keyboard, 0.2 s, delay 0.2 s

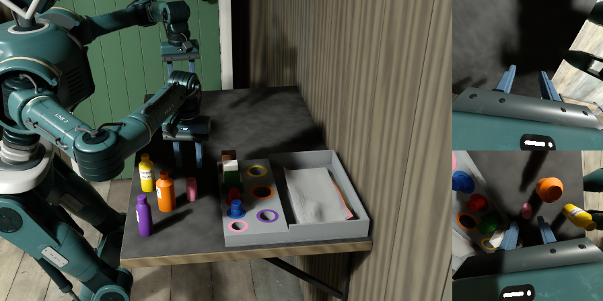R -113 676 1121, 0 100 0, -99 0 11, 40. L -151 603 1475, 0 100 0, -99 0 -15, 49. Base. Camera 1608, -2 50 87, 100 3 0

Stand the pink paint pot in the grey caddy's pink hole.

R> f18
